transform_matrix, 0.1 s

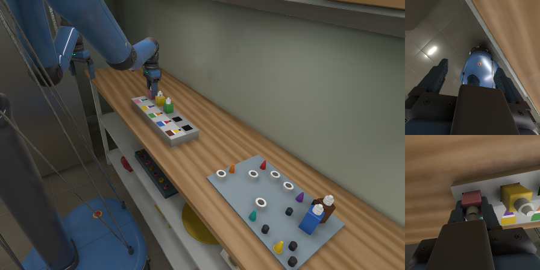R 481 196 73, 1 0 -100, -2 -100 0, 35. L 227 449 116, 3 4 -100, 66 -75 -1, 94. Base. Camera 10 -745 555, 55 61 -57, 78 -61 10
right matrix: 1.000 -0.022 0.008 0.481 -0.022 -1.000 -0.004 0.196 0.008 0.004 -1.000 0.073; gripper: 0.035
left matrix: 0.754 0.656 0.025 0.227 0.656 -0.754 0.035 0.449 0.042 -0.010 -0.999 0.116; gripper: 0.094
base: 0.000 0.000 0.000

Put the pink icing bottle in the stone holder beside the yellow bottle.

right matrix: 1.000 -0.022 0.007 0.481 -0.022 -1.000 -0.004 0.195 0.007 0.004 -1.000 0.072; gripper: 0.052
left matrix: 0.754 0.656 0.025 0.227 0.656 -0.754 0.036 0.449 0.042 -0.010 -0.999 0.116
